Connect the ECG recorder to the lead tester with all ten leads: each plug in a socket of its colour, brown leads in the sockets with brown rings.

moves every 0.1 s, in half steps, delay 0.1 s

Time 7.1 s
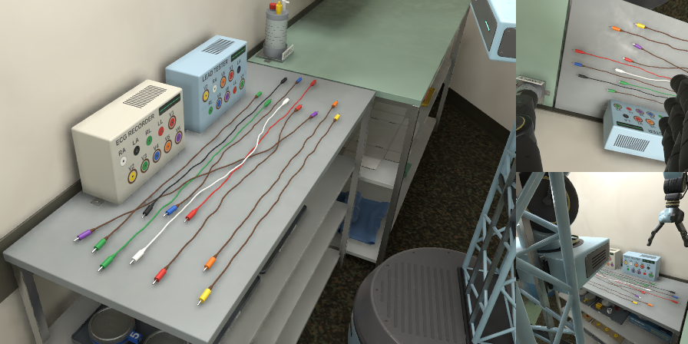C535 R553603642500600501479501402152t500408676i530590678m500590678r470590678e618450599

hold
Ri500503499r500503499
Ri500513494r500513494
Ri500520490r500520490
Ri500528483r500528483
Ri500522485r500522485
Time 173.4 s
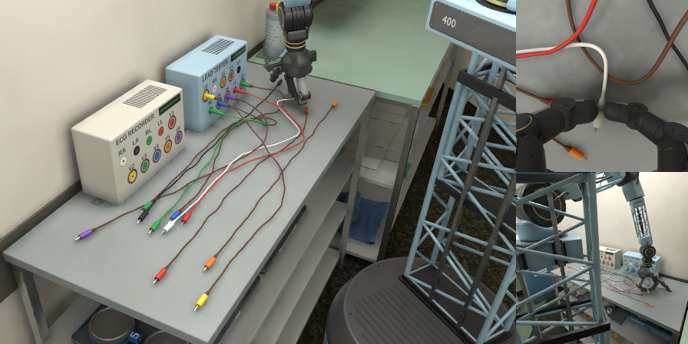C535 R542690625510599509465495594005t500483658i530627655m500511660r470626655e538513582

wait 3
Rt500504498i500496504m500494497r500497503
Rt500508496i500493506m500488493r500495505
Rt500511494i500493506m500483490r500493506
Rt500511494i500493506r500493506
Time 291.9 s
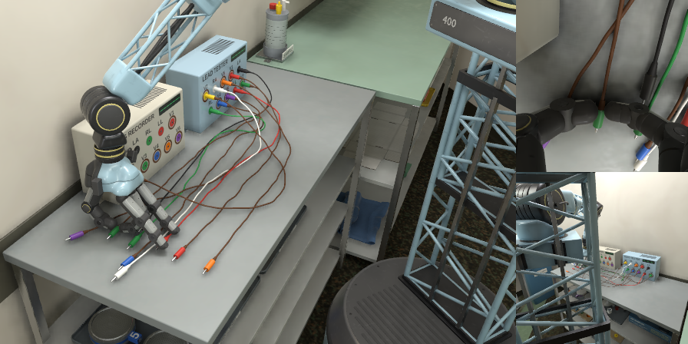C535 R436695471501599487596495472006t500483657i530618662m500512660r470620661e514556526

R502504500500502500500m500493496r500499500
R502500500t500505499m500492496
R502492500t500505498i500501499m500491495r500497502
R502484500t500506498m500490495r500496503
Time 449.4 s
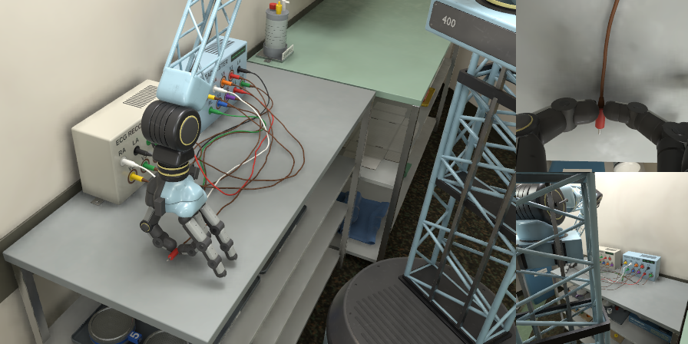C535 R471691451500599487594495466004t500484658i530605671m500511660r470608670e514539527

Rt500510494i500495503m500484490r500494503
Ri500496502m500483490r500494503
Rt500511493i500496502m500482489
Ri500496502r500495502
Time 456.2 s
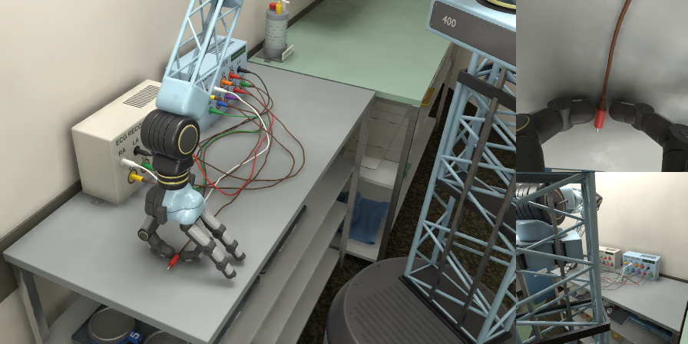C535 R471695451501599487596496474011t500482657i530625657m500516660r470624657e514544526

Rt500503501m500495500
Rt500498501m500499500
Rt500501499i500498502m500496497r500498502
Rt500502499i500496504m500495497r500497503
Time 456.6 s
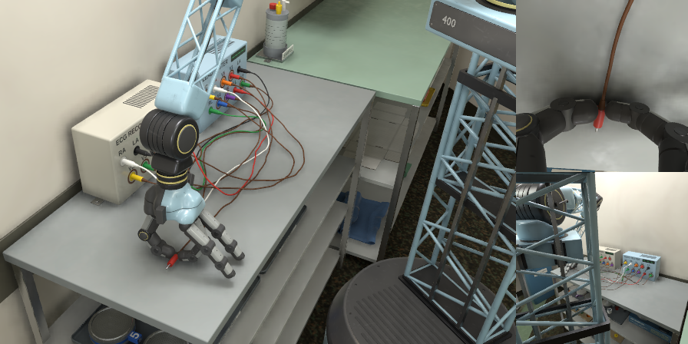C535 R470695451501599487596495474007t500483657i530625657m500513660r470624657e514544526

Ri500495504r500497503
R504500499r500496504
R504496499r500496503
R502488500i500499501m500496499
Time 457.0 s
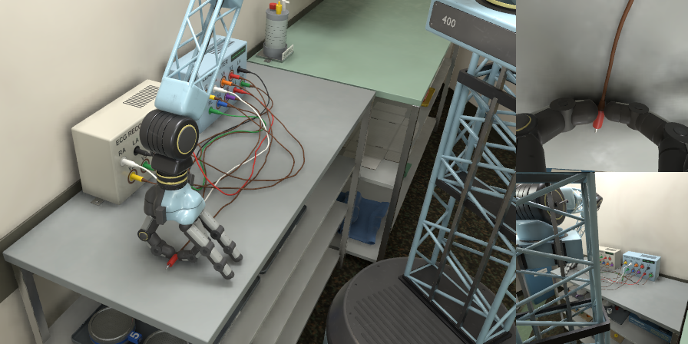C535 R471695451501599487596495474006t500483657i530619661m500512659r470622660e514544527

R500480500t500503499i500499501r500499501
R500476500i500497503m500495498r500498502e501488508
R498478500t500504498i500495504m500494497r500495503e501490508
R498486502t500505498i500495504m500493497r500498502e501492504
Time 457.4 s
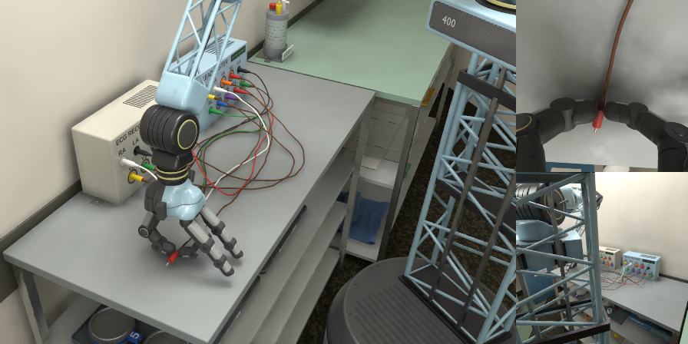C535 R471692450502599487596495474005t500483657i530618662m500512660r470619662e514542527

R500494500i500497502m500493497r500497502e500496502
Rt500506497i500497502m500492496r500495503e500500500
Rt500506497i500497502m500491496r500498501
Rt500507496i500496503m500490495
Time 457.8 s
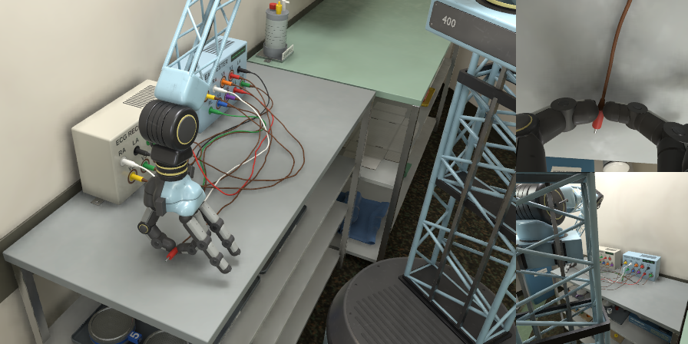C535 R471691451502599487596495474004t500484657i530613666m500511660r470611668e514541528

R502500498i500495503r500506495
Rt500508496m500489495
Ri500497502m500488494r500505497
Rt500509495i500496502m500487493r500504497
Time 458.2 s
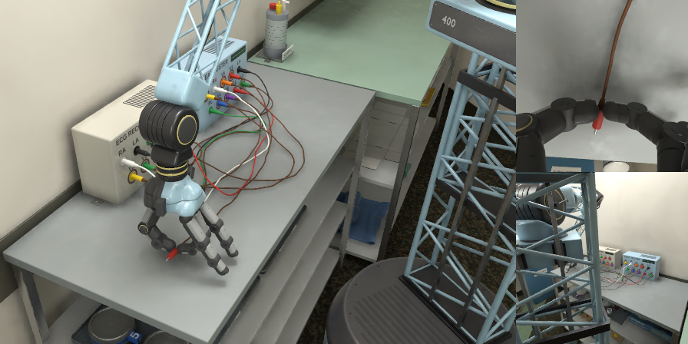C535 R471691450502599487596495474003t500484658i530608670m500511660r470608670e514541528

Ri500495503r500503498
hold
Rt500510494i500495502m500485492r500497502
Ri500496502m500485491r500498501
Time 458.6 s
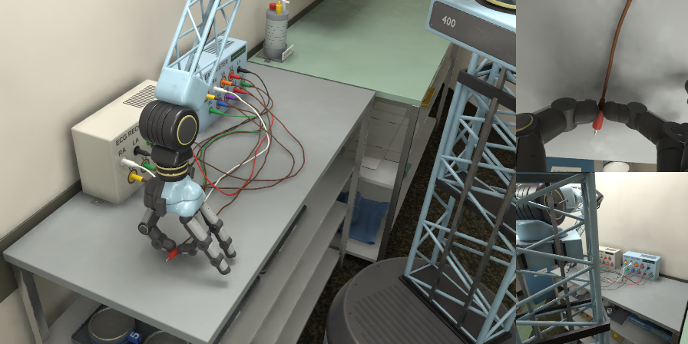C535 R471691450502599487596495474003t500485658i530602673m500511660r470611668e514541528

Rt500511494i500495502m500484491r500498501
Rt500511493i500496502m500483490r500497502
Ri500496502r500494504
hold
hold
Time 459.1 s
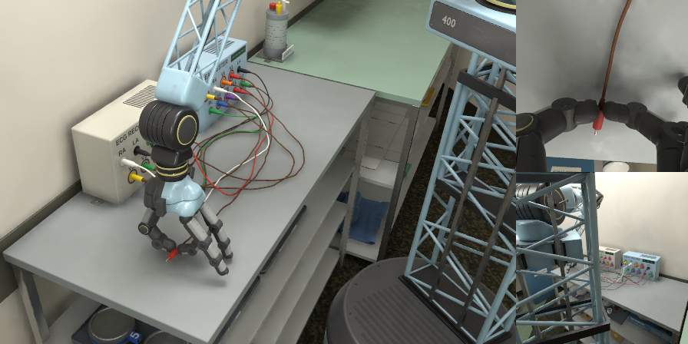C535 R471691450502599487596495474003t500485658i530597675m500511660r470607671e514541528

hold
Ri500516491r500513491
Ri500522487r500515489
Ri500521486r500515489
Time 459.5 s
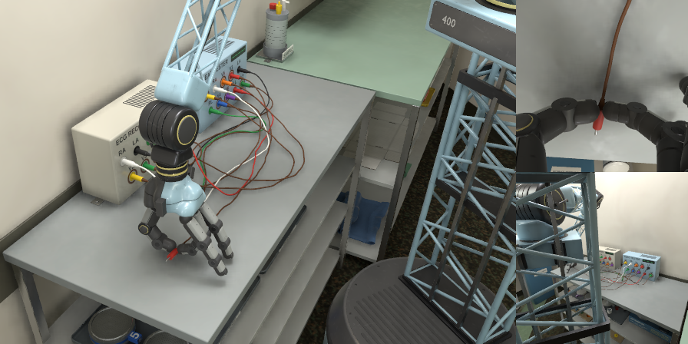C535 R471691450502599487596495474003t500485658i530608669m500511660r470613667e514541528

Ri500518486r500513489
hold
hold
hold
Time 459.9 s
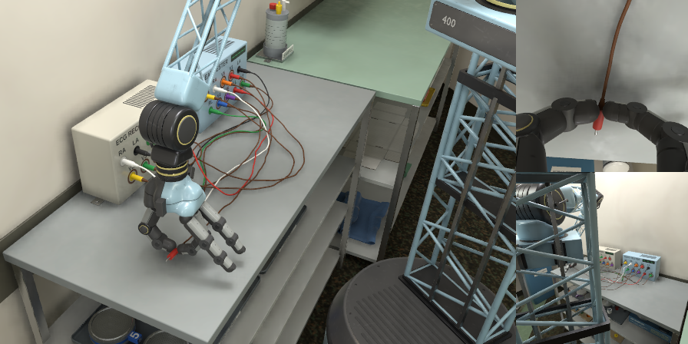C535 R471691450502599487596495474003t500485658i530625656m500511660r470623659e514541528

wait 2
R500476500500504500500
R500450500500512500500
R501422508500524500500
R503408522500536498500e519410520
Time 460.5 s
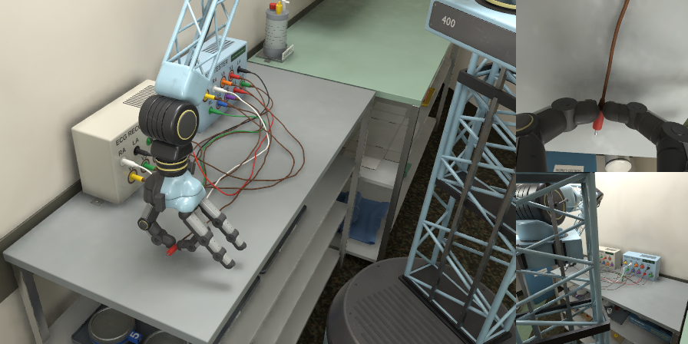C535 R471686450501599486595495470003t500485658i530626655m500511660r470623658e515536528

R500402550500550498500e527398535
R500406579499560496500e534396548
R497420605499564496500e539402555
R497436619499564496500e542412561
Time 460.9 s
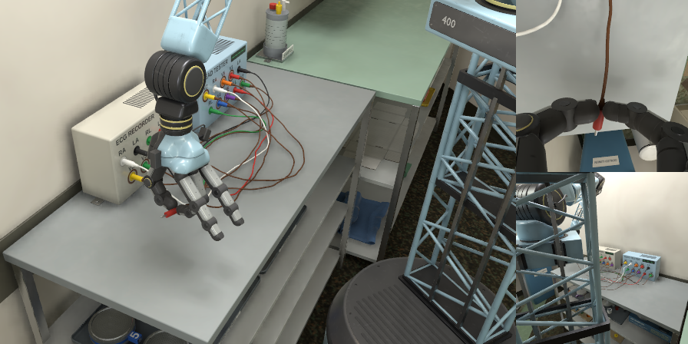C535 R471667459497599486580494441003t500485657i530626655m500511660r470623658e520516534

R499454631500562498500
R499466637498560498500
R502480641498558498500
R502492641498558498500
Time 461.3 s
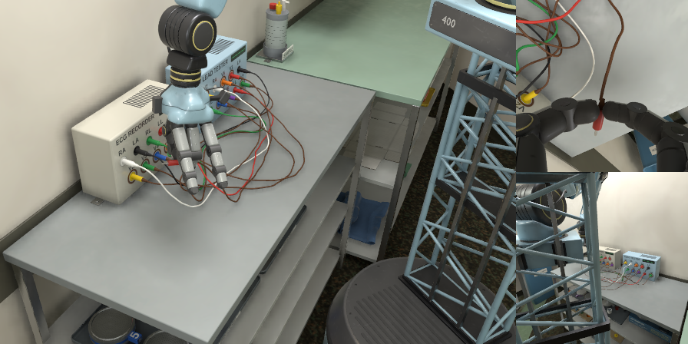C535 R471656489491599487542492410003t500485657i530626655m500511660r470623658e531497548

R506506640500558498500
R507516638500558498500
R510528630500558498500
R509538616500556500500
